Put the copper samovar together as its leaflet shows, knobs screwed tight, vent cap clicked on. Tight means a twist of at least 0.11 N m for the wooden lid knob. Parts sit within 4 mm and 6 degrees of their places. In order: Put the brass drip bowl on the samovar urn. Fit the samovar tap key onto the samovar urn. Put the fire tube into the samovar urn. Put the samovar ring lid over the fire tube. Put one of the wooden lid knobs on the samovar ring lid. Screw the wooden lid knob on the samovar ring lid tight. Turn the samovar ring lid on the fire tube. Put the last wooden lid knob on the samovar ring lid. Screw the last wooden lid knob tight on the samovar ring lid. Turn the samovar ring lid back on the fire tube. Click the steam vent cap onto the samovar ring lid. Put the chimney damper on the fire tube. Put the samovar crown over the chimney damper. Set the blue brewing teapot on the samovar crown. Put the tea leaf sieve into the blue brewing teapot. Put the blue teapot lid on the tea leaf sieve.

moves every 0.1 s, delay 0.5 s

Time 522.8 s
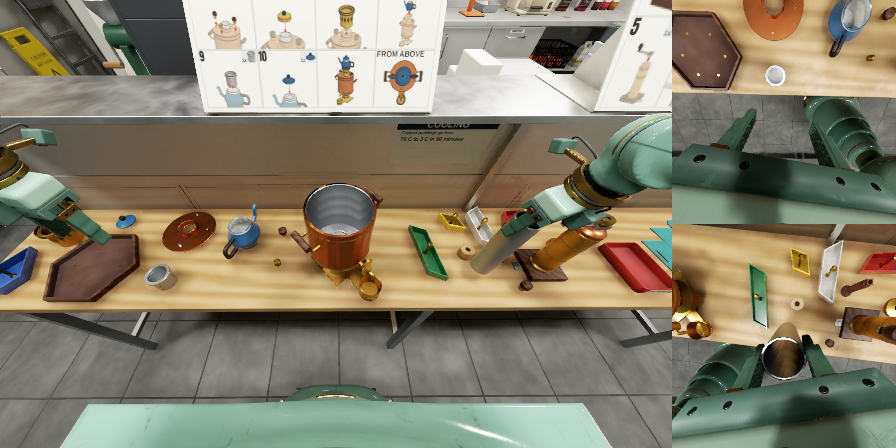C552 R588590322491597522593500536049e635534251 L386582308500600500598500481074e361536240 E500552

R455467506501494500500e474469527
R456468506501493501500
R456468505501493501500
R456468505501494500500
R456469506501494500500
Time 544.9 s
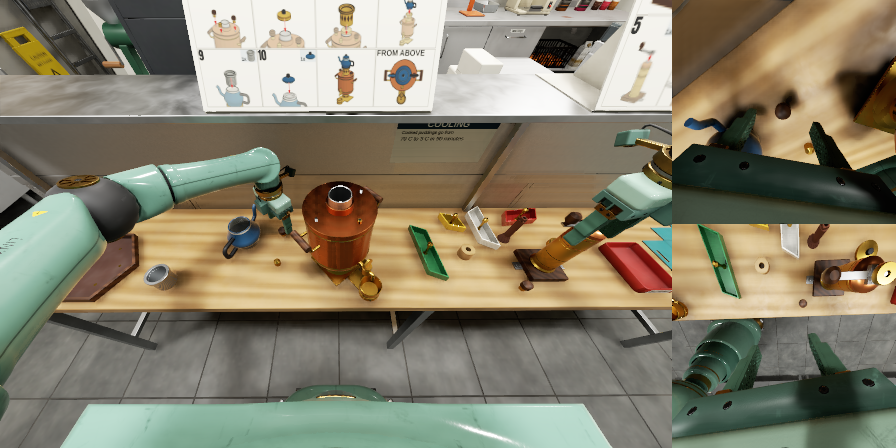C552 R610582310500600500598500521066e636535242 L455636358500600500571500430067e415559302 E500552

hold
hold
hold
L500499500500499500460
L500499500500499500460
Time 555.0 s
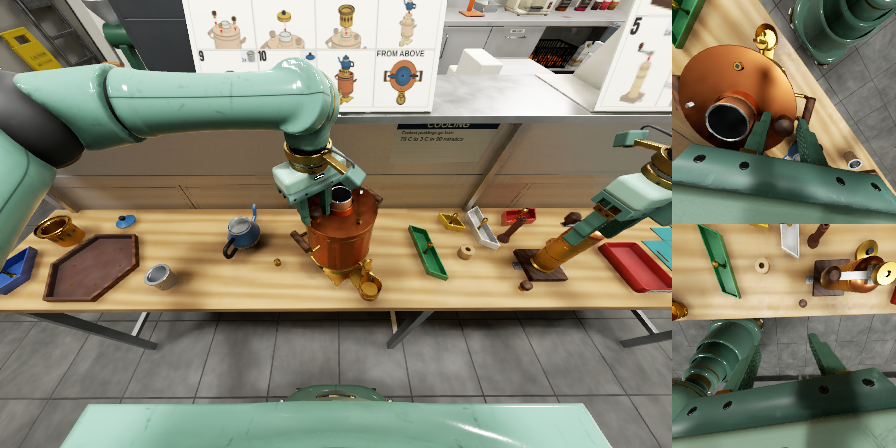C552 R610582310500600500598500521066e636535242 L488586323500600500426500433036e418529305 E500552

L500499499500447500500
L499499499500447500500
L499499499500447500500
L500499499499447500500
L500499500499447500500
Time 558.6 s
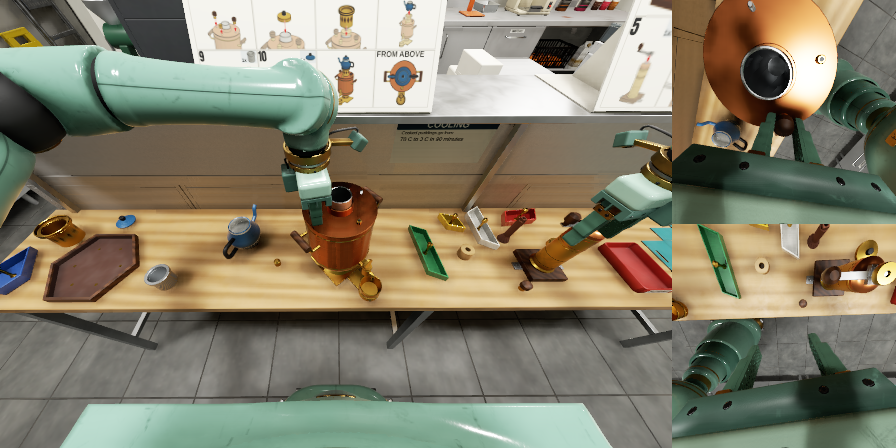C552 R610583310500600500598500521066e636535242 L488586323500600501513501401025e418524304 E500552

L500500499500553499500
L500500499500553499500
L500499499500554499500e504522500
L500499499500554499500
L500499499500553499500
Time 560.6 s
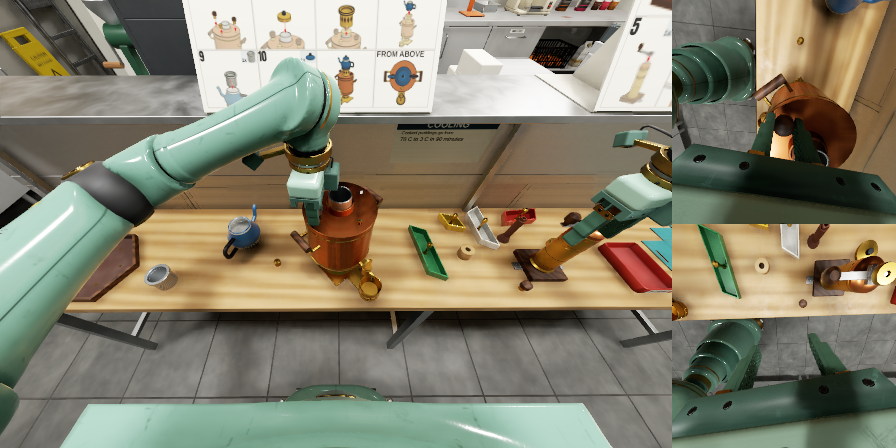C552 R610583310500600500598500521066e636535242 L488586323500600500512500599025e422555305 E500552

L499499499500478500500
L500499500500458501500
L500499500500448501500
L500499500500446500500
L500499500500447500500
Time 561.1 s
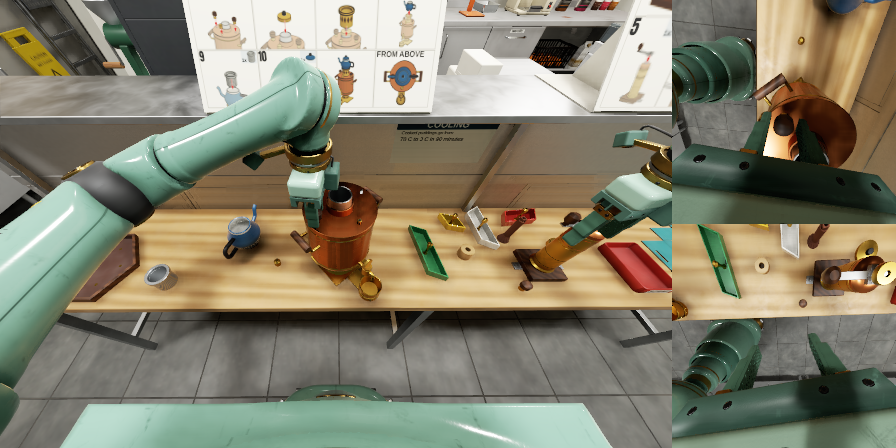C552 R610583310500600500598500521066e636535242 L488586323500600500510500600036e422554305 E500552

L499499500500447500500
L499499499500446501500
L500499499500447501500
L500499500500447500500
L500499500500447500500
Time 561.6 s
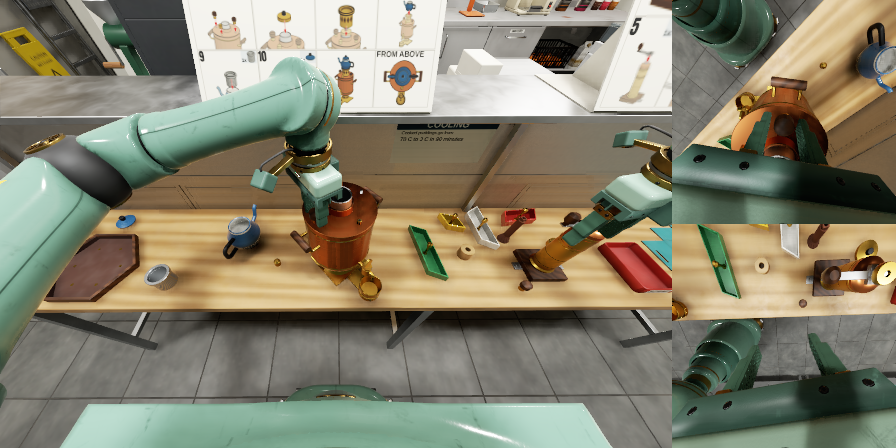C552 R610583310500600500598500521066e636535242 L488586323500600500428500569036e419544306 E500552

L500499499500447501500e500484499
L500500499500447501500
L500500500500447500500
L500499500500446500500
L500499499500447500500
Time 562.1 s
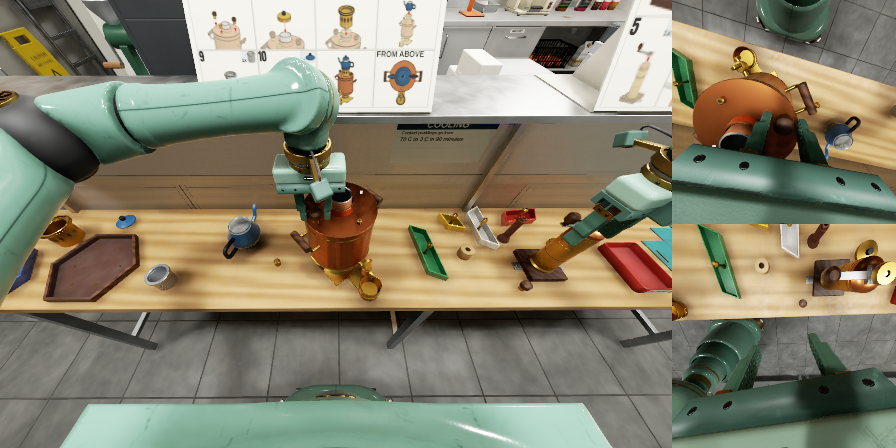C552 R610583310500600500598500521066e636535242 L488586323500600500401500486036e418535305 E500552

L500499500500447501500
L500499500499446501500
L500499500500447500500
L500499499500447500500
L499499499500447500500
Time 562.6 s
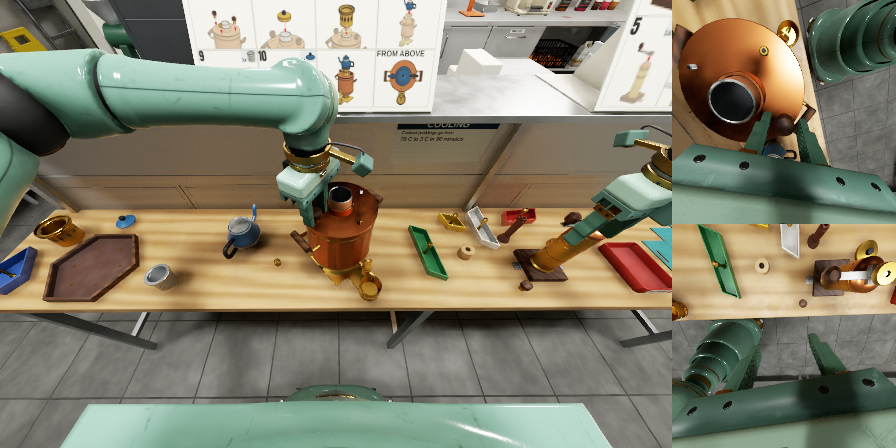C552 R610582310500600500598500521066e637535242 L488586323500600500467500405036e418523304 E500552

L499499500500447500500
L500499500500448500500
L500499500500447501500
L500499499499447500500
L500500499500447500500
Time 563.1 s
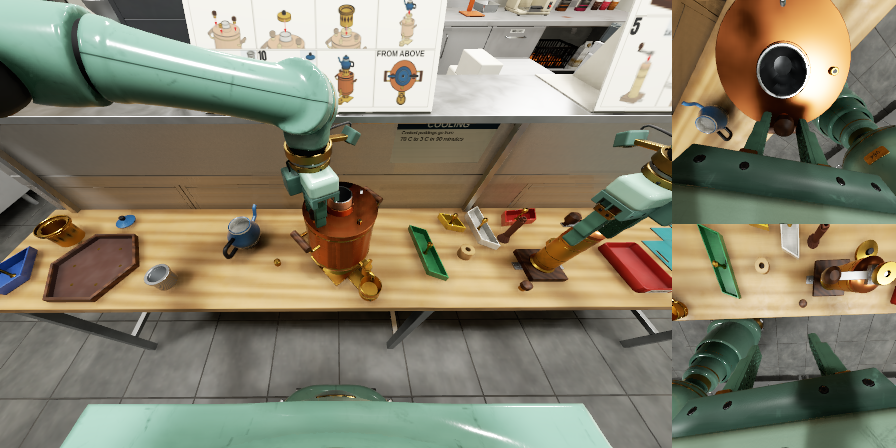C552 R610582310500600500598500521066e637535242 L488586323500600500555500416036e421514302 E500552

L500500500500447500500e508488495
L500499499500446500500e502498499
L499499500500450500500e498502501
L499500500500469500500
L500499500500490500500
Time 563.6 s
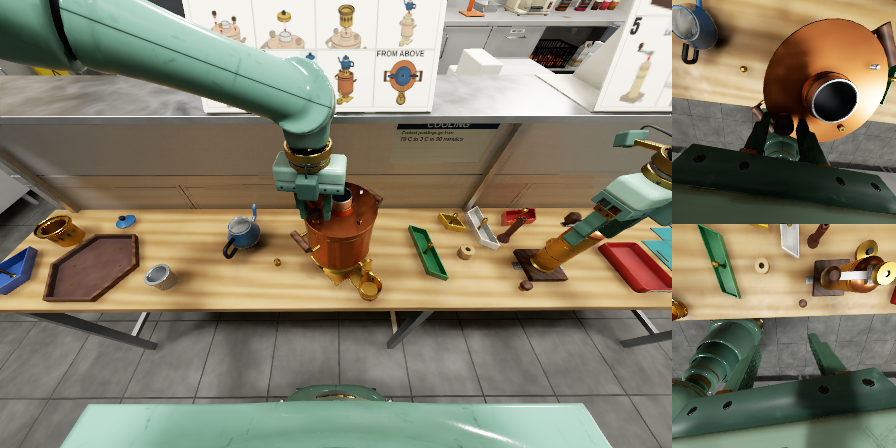C552 R610582310500600500598500521066e636535242 L488586323500600500600500500036e425503299 E500552

hold
hold
L500500499500500500464
hold
hold
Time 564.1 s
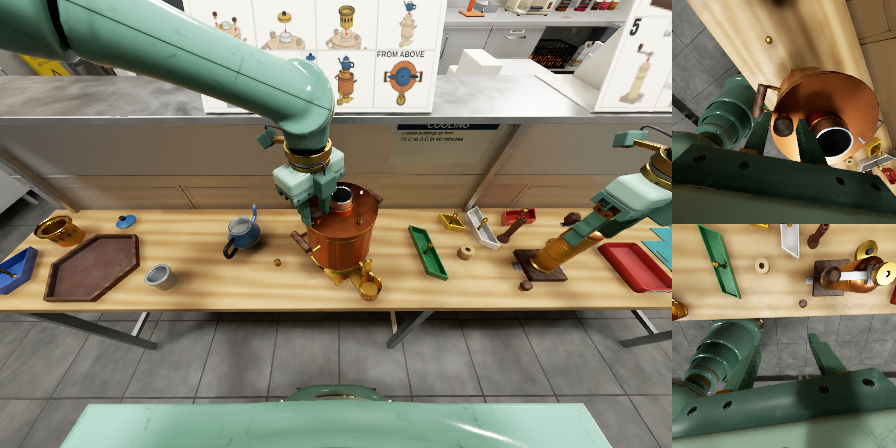C552 R610583310500600500598500521066e636535243 L488586323500600500571500571036e428500298 E500552

hold
L500499500500504500500
L500499499500523500500
L500500499500542500500
L500500499500551500500
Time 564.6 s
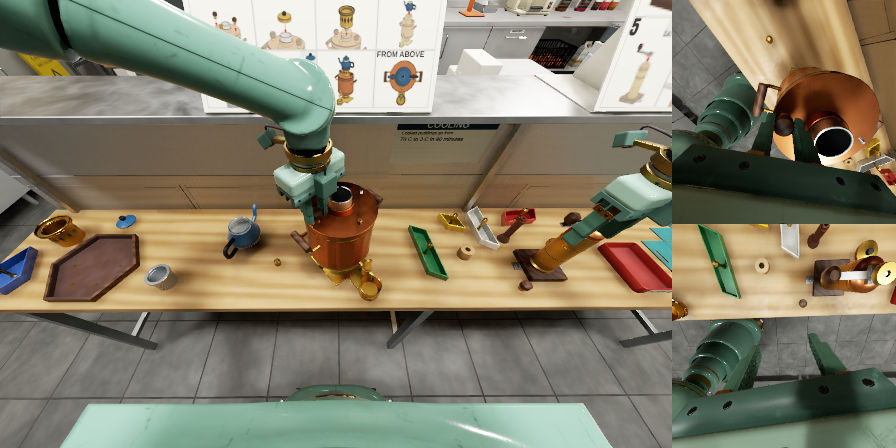C552 R610583310500600500598500521066e636535243 L488586323500600500571500571024e428500298 E500552

L499500500500553499500
L500500500500554499500
L500500499500553499500
L500500499500554499500
L500500499500553499500
L500500499500553499500
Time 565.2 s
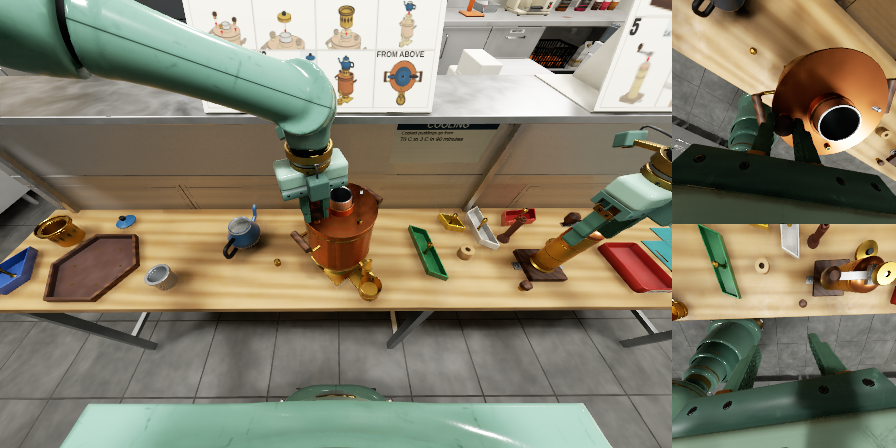C552 R610583310500600500598500521066e636535242 L488586323500600500599500516024e423509301 E500552

L500500499500553499500
L500500499500554500500
L500500499500553500500
L500500499500553499500
L500500499500553499500
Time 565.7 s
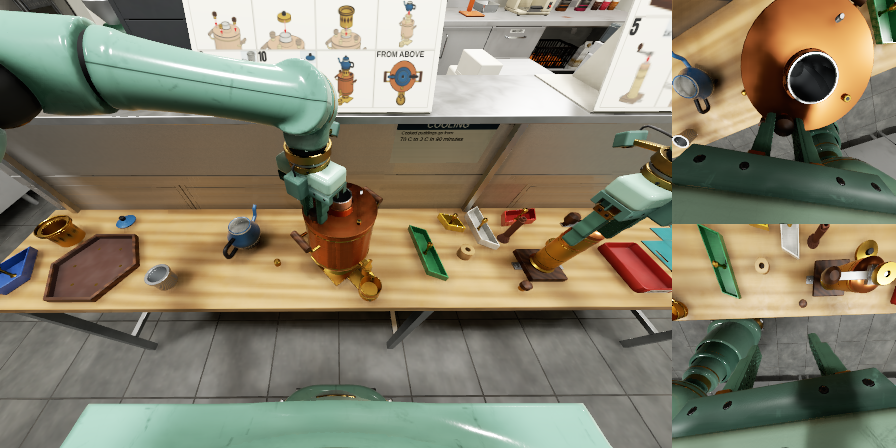C552 R610583310500600500598500521066e636535242 L488586323500600500574500432024e419518303 E500552

L500500499500553500500
L500500499500553500500
L500500499500553499500e500523501
L500500499500553499500
L500500499500554499500
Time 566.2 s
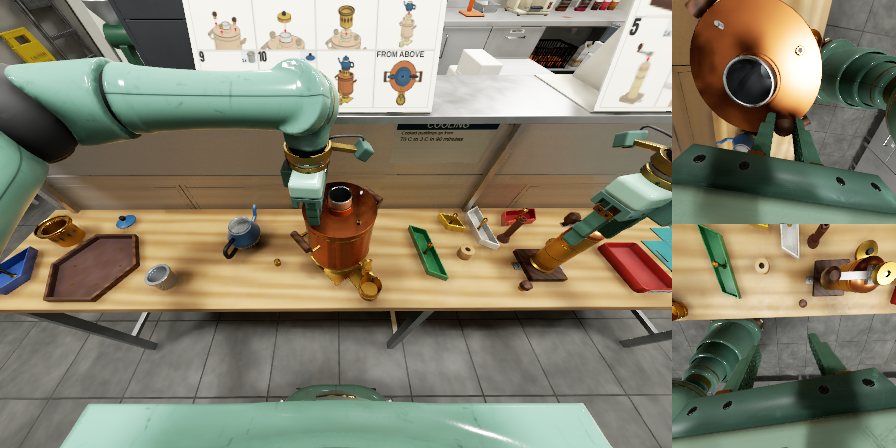C552 R610583310500600500598500521066e636535242 L488586323500600500482500402024e418528305 E500552

L501500499500553499500
L501500499500553499500
L500500499500553499500e505522499
L500500499500553499500
L500500499500552499500
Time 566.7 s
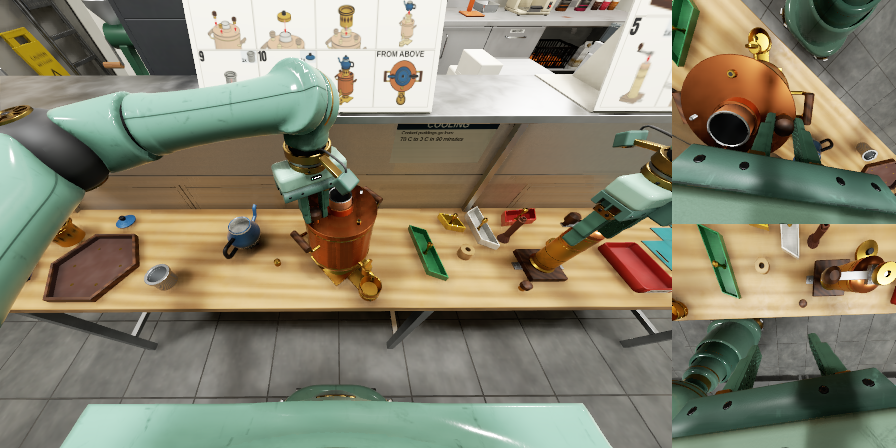C552 R610583310500600500598500521066e636535242 L487586323500600500408500462024e418539305 E500552

L500500499500553499500e504513499
L500500499500554499500e502507499
L500500499499554499500e500502500
L500500499499549499500
L500500499499531499500e501504499
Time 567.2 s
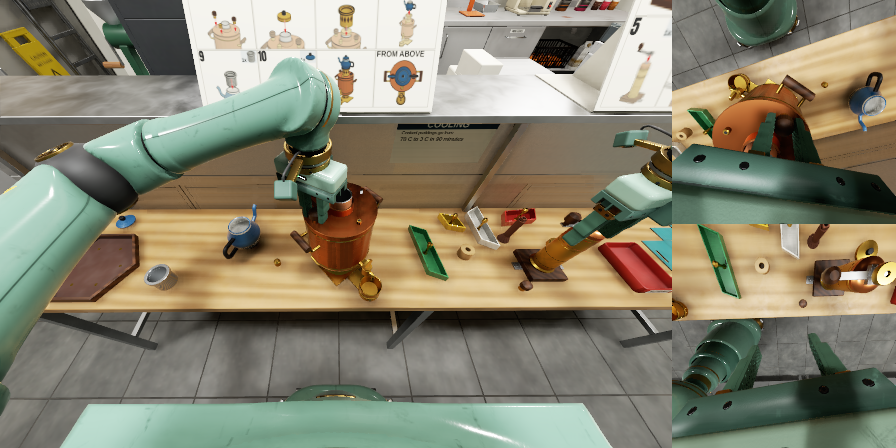C552 R610583310500600500598500521066e636535242 L488586323499600500418500557024e420549305 E500552

L500500499500512500500
L500500499500502500500
hold
L500500500500499500511
hold
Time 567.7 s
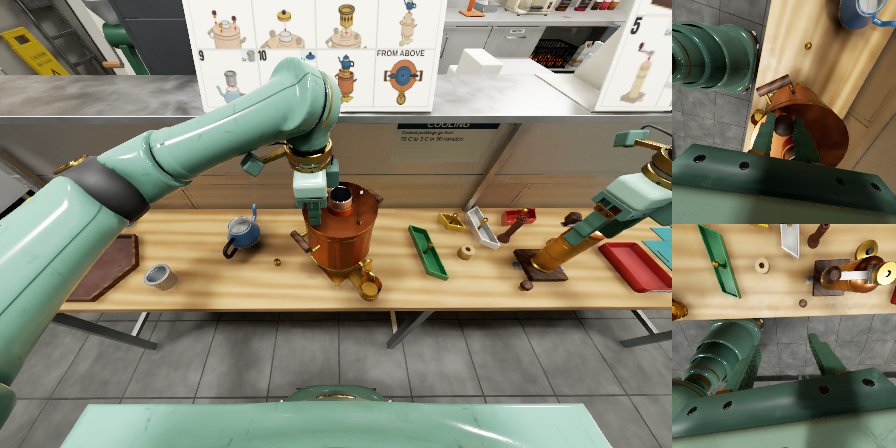C552 R610582310500600500598500521066e636534242 L488586323500600500508500600025e421554305 E500552

hold
hold
L500499499500497500500
L500499499500478500500
L500500500500458500500
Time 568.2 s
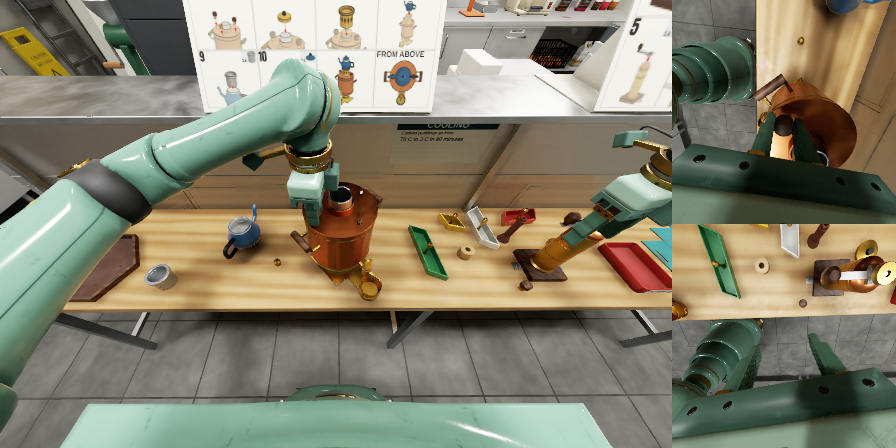C552 R610583310500600500598500521066e636535243 L488586323500600500512500599032e421554305 E500552

L499500500500449500500
L499499500500447500500
L500499499500447500500
L500499499500446501500e497483501
L500499500499447501500
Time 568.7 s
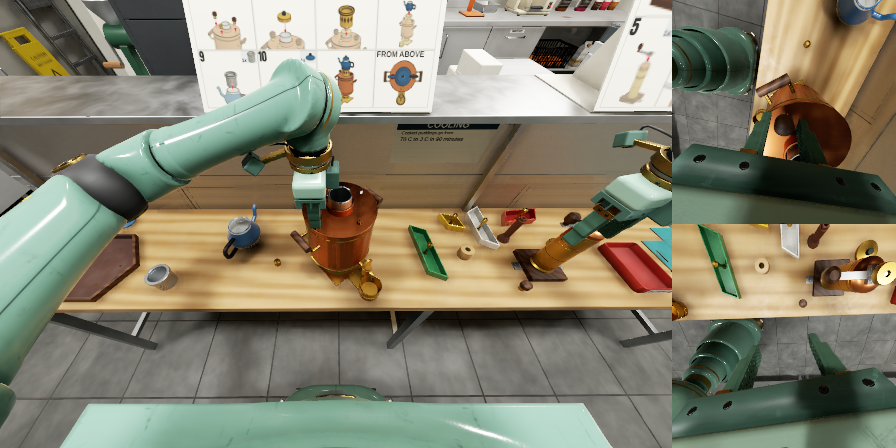C552 R610583310500600500598500521066e636535243 L488586323500600500480500598036e420550305 E500552

L500499500500447500500
L500499500500447500500
L500499499500447500500
L500499499500447501500
L500499500500447501500
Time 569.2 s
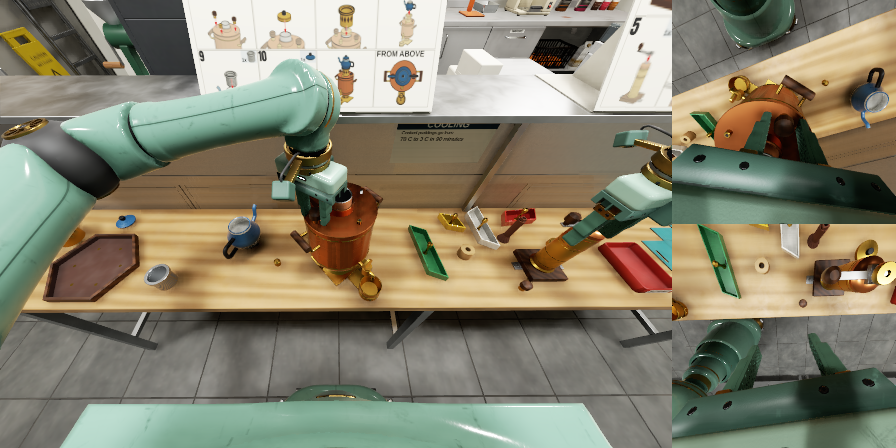C552 R610582310500600500598500521066e636535242 L488586323500600500406500535036e418540306 E500552

L500499500500447500500
L500499499500447500500
L500499499500447500500
L500500500500448500500
L499500500499447501500
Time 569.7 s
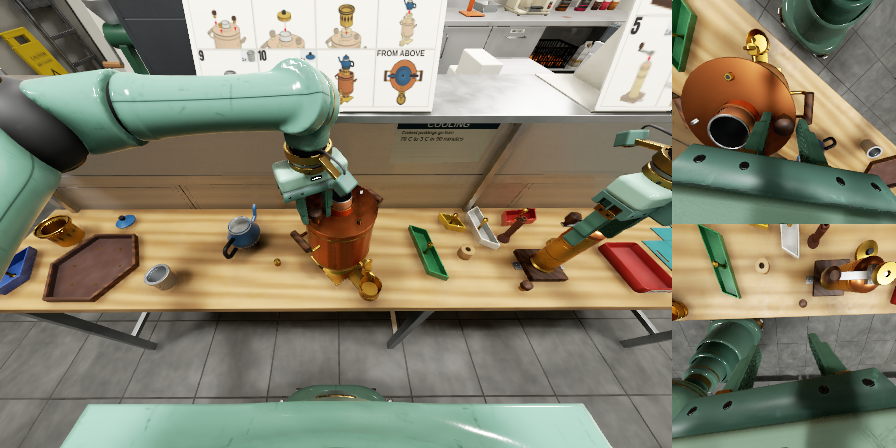C552 R610582310500600500598500521066e636535242 L488586323500600500414500448036e418531305 E500552

L499499499499447501500
L500499499500447500500
L500499500500446500500
L500499500500447500500
L500499500500447501500
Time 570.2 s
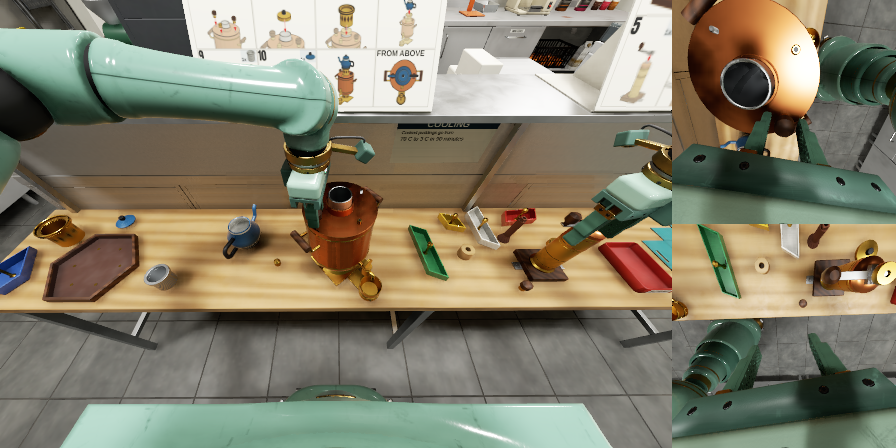C552 R610582310500600500598500521066e636535242 L488586323500600500497500400036e419520304 E500552

L500500499500446501500
L500499499500447500500
L500499499500447500500
L499499500500448500500e505491496
L499499500500448500500e500498499
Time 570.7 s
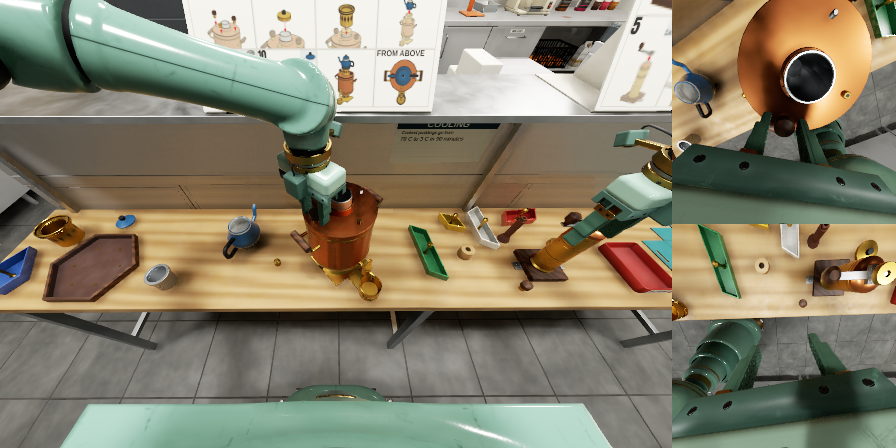C552 R610582310500600500598500521066e637535242 L488586323500600500583500444036e422509301 E500552

L500500500500450500500e499502501
L500500499500469500500
L500500499500489500500
hold
hold
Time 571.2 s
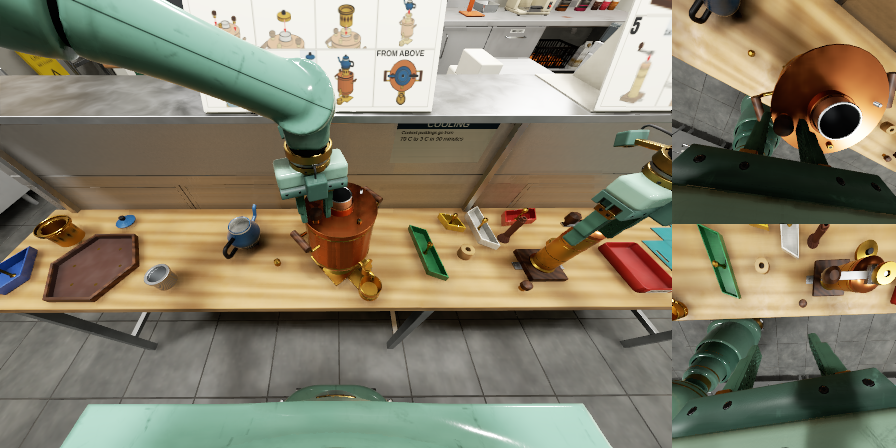C552 R610582310500600500598500521066e636535242 L487586323500600500587500548036e428500298 E500552

L500499500500501500464
hold
L500499499500500500500
L500499499
L500499500500504500500
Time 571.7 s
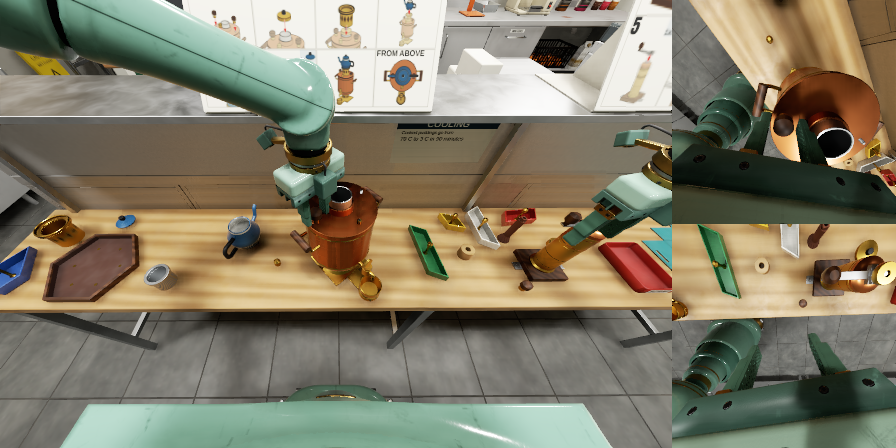C552 R610582310500600500598500521066e636535242 L488586323500600500570500571036e428500298 E500552

L500499500500522500500
L500499499500542500500
L500500499500552499500
L500500499500553499500
L500499499500553499500
L500499500500554499500
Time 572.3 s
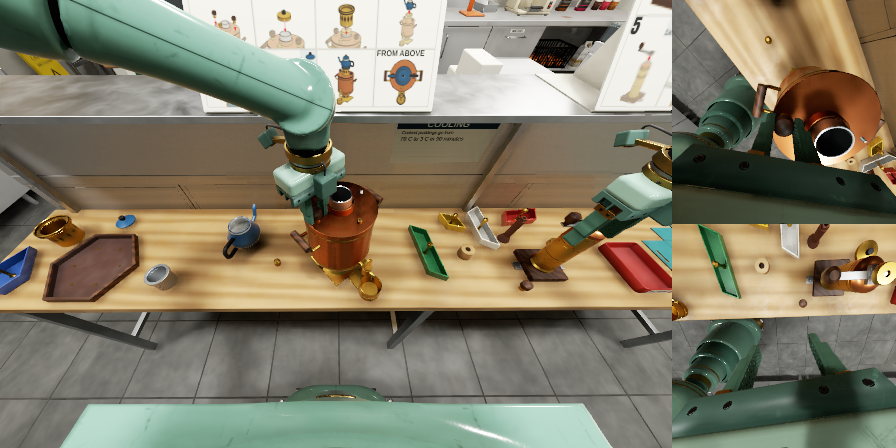C552 R610582310500600500598500521066e636535242 L488586323500600500575500566024e428500298 E500552

L500499500500553499500
L500500499500553499500
L500500499500554500500
L500499499500553500500
L500499499500552499500
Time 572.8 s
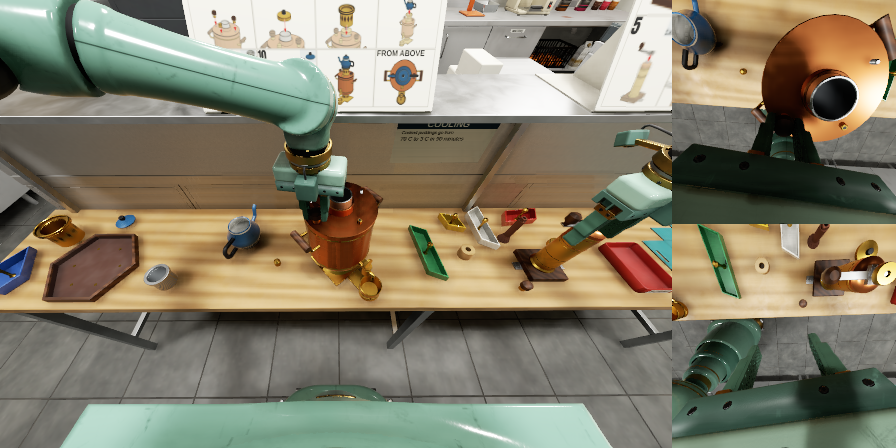C552 R610582310500600500598500521066e636535242 L488586323500600500597500476024e422511301 E500552

L500500499500553499500
L500500499500554499500
L500499499500553500500
L500499500500553500500
L501499499500550499500
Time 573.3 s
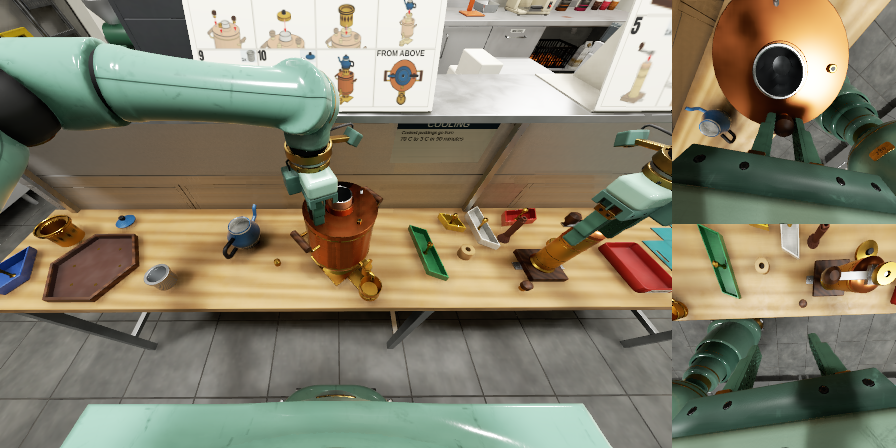C552 R610582310500600500598500521066e636535242 L488586323500600500532500405024e419522304 E500552

L501500498500532499500
L500500498500512500500
L500499499
hold
L500499499500500500511
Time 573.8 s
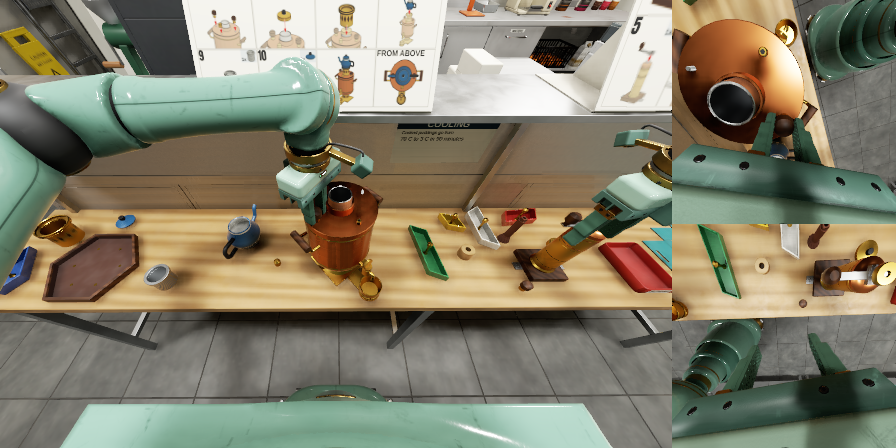C552 R610582310500600500598500521066e636535242 L488586323500600500438500421025e418532305 E500552

hold
hold
hold
L500500500500497500500
L500500499500479500500
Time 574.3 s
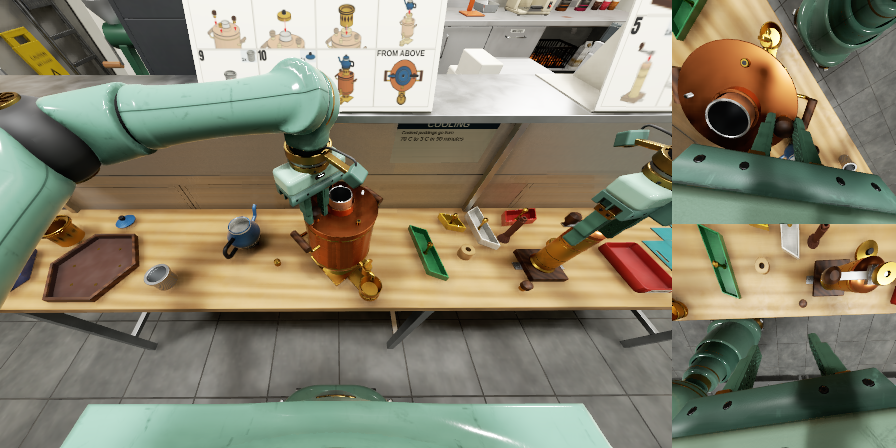C552 R610582310500600500598500521066e637535242 L488586323500600500425500434029e418535305 E500552

L500499499500459500500e500488499
L500499500500449501500
L499500500499448501500
L500500500499447500500
L500499500500447500500
L500499499500448500500
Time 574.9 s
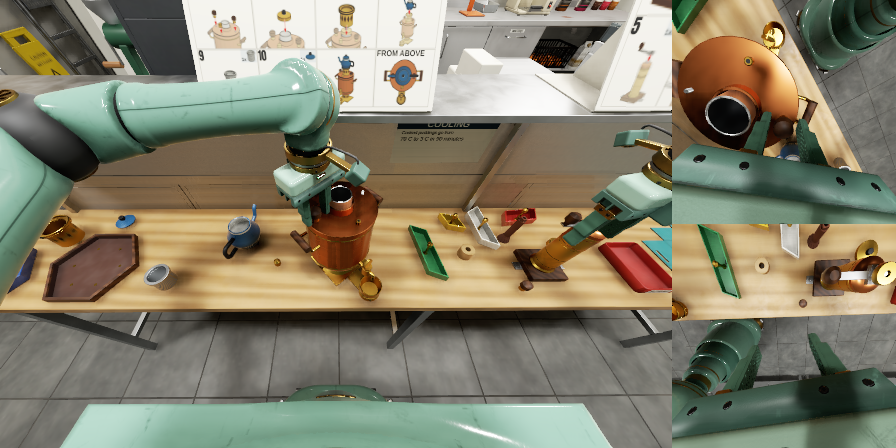C552 R610582310500600500598500521066e636535242 L488586323500600500434500425036e418533305 E500552

L500498499500452500500
L499491499500469500500
L499484500
L500481500500499500500
L500482500
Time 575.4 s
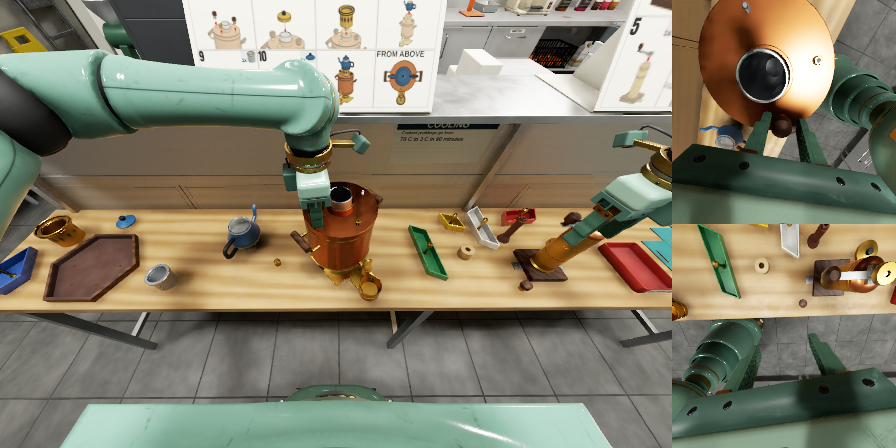C552 R610583310500600500598500521066e636535242 L488586323500600500526500403036e419524304 E500552

L500489499
hold
hold
hold
L505500504500500500539
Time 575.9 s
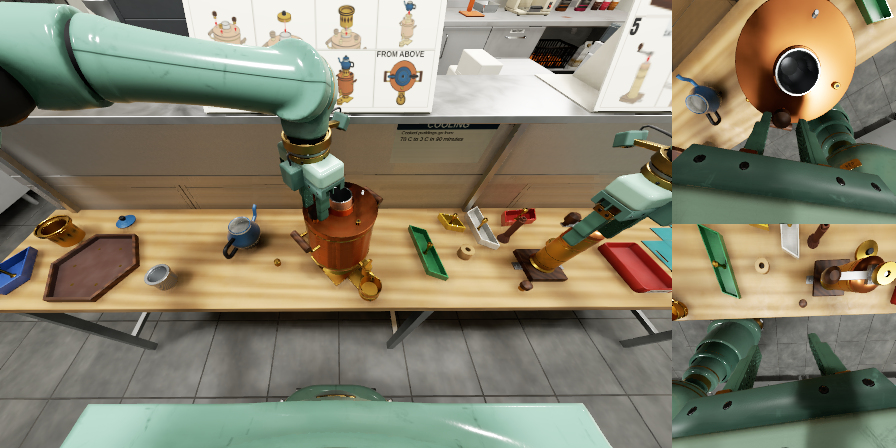C552 R610583310500600500598500521066e637535243 L488581323500600500566500425035e419515302 E500552

L510500509
L516500514
L520501517500499500500
L521502517
L518504515500500500500
L512508510500500500500
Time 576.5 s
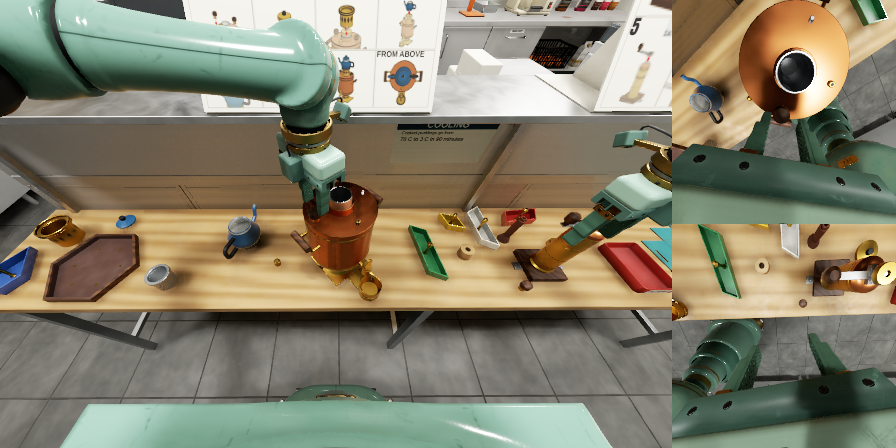C552 R610583310500600500598500521066e637535243 L489578324500600500566500425035e420514302 E500552

L505512505
L501515501
L500515500
L500514499
L500511499
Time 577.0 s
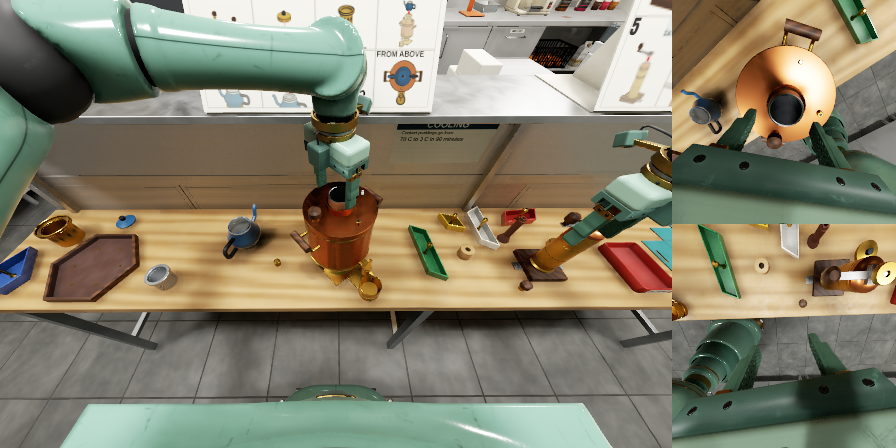C552 R610583310500600500598500521066e636535242 L498579332500600499567500425074e432517305 E500552

L500506500
hold
hold
hold
L500500499500500500460
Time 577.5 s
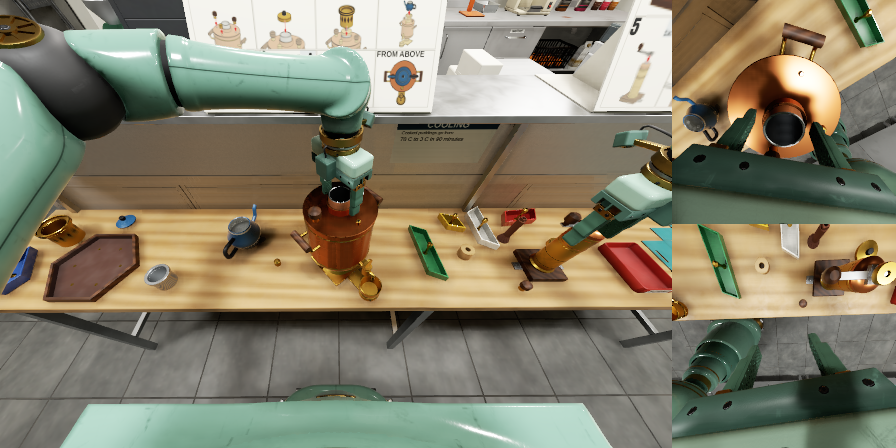C552 R610583310500600500598500521066e636535242 L500588334500600499567500426074e434522307 E500552

L500500499500500500460
L500499499500500500460
L499499500500500500490
L499499500500500500490
L500499499500500500490
L500499499
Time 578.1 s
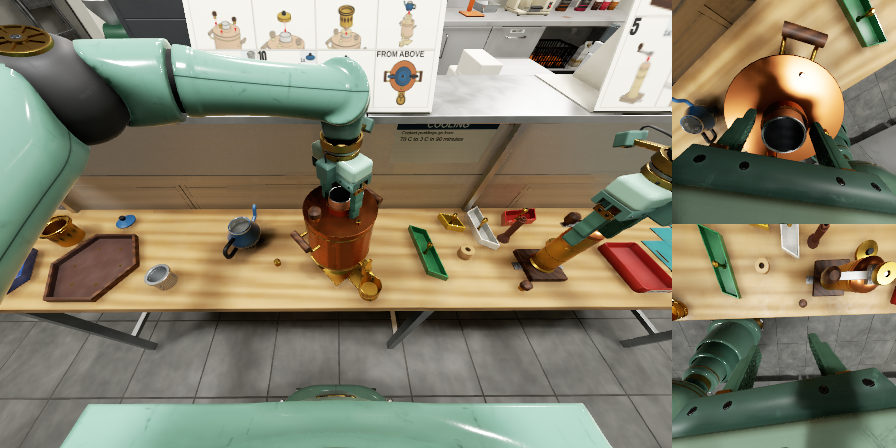C552 R610583310500600500598500521066e636535242 L500589334500600500567500426070e434523307 E500552

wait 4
L500499500500506500500
L500499500500513500500
L500499500500516500500
L499499499500517500500
L499499499500518500500
L500499500500518500500
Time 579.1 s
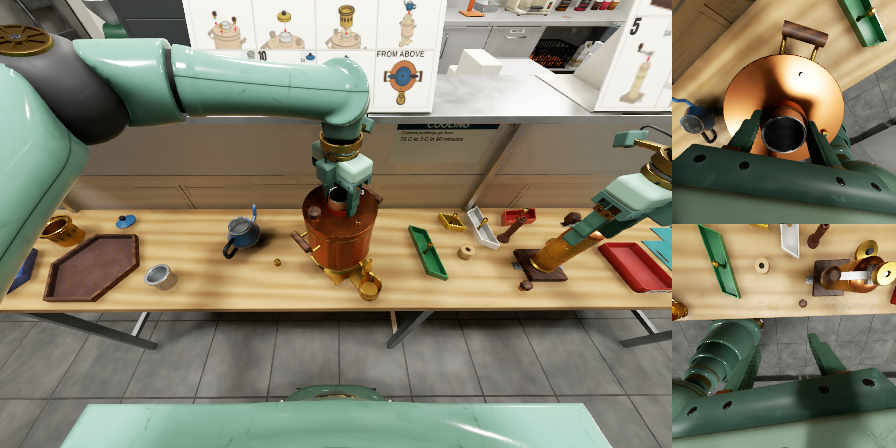C552 R610583310500600500598500521066e636535242 L500589334500600499564500423059e434523307 E500552

L500499500500517499500
L500499499500518499500
L500499499500518500500
L500499499500517500500
L500499499500517500500
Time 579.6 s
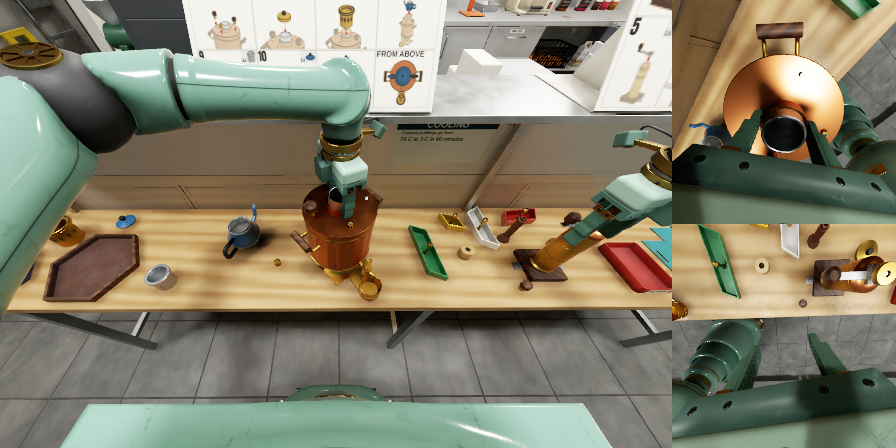C552 R610583310500600500598500521066e636535242 L500589334499600500539500408059e433526307 E500552

L500499499500518500500
L500499499500518500500
L500499499500517500500
L500499499500517500500
L500499499500517499500
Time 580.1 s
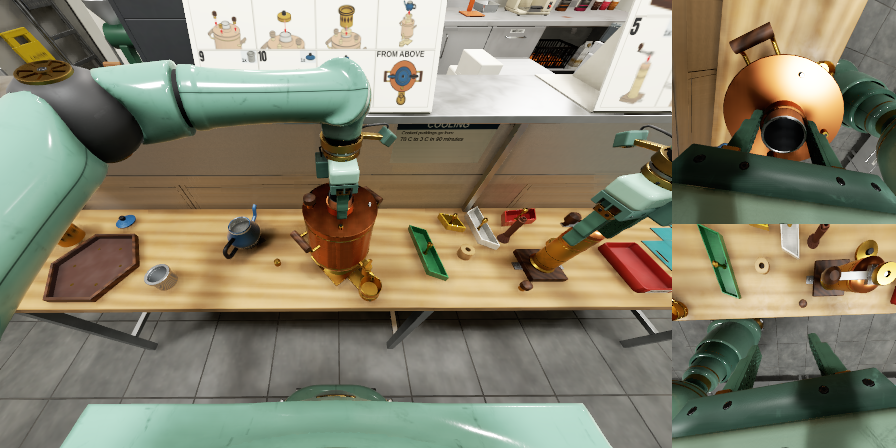C552 R610583310500600500598500521066e636535242 L500589334499600500507500400059e433529307 E500552

L500499499500518499500
L500499499500518500500
L500499499500516500500
L500499499500514500500
L500499500500508500500
